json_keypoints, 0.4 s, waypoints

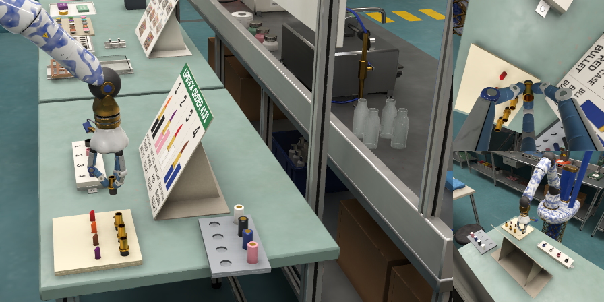R 503 37 97, 0 0 -100, 100 1 0, 13, tips 0 -15 146, 12 7 146, -12 7 146. Base. Camera 418 -1474 883, 22 88 -43, 97 -24 0
{"arm": {"points": [502.4, 37.1, 217.3, 486.4, 37.2, 97.3, 518.9, 37.4, 97.4], "thumb": [0.0, -14.7, 146.0], "index": [11.9, 7.3, 146.0], "middle": [-12.4, 6.9, 146.2]}, "base": [0.0, 0.0, 0.000]}

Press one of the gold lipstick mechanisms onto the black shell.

{"arm": {"points": [493.0, 140.2, 232.6, 482.6, 140.4, 112.7, 503.1, 140.5, 112.6], "thumb": [0.0, -3.7, 141.0], "index": [-1.0, -1.7, 138.1], "middle": [1.6, -1.2, 138.1]}, "base": [-0.2, 0.0, 0.000]}
